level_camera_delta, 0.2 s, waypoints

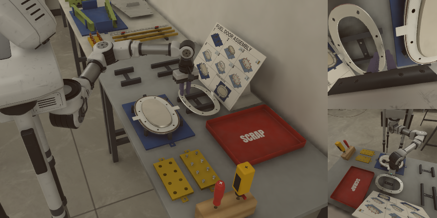R 106 852 1210, 0 100 0, -91 0 -41, 20. Base. Camera 1788, 1 62 79, 100 -1 0

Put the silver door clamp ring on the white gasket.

R501500498500501500500 B500500500
